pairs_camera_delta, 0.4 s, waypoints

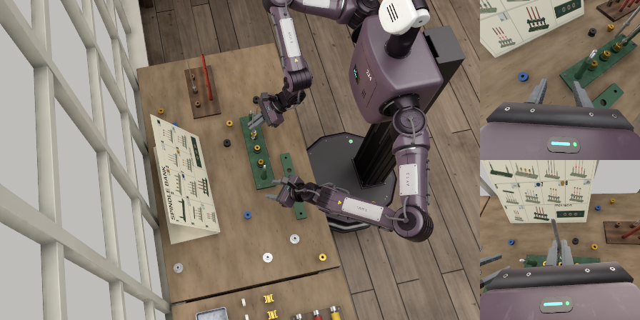R 45 -127 1709, -67 50 55, -33 -86 39, 5. L 122 110 1747, -61 -2 79, 47 -81 34, 52. Base. Camera 1744, -2 -40 -92

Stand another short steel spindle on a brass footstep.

R: position x=+17 y=+16 z=+25 rotation rx=-0.1 ry=-1.2 rz=-2.2 grip=-5 | L: position x=+0 y=-1 z=+0 | base forward=+0 left=+0 turn_left=+0.0
